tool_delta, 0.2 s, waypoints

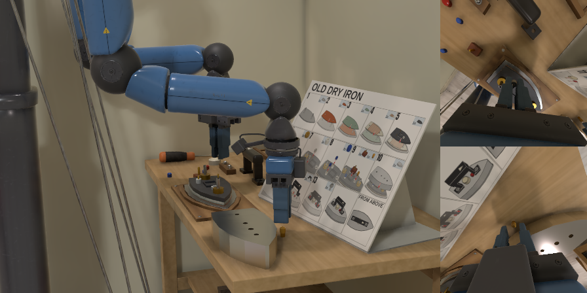R 110 448 1377, 0 100 0, -22 0 -98, 26. L -10 397 1706, 0 100 0, 74 0 -68, 12. Base. Camera 1296, -1 22 98, 100 3 0

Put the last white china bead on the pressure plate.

R500500500500500500500 L480512507500500499488 B501500500
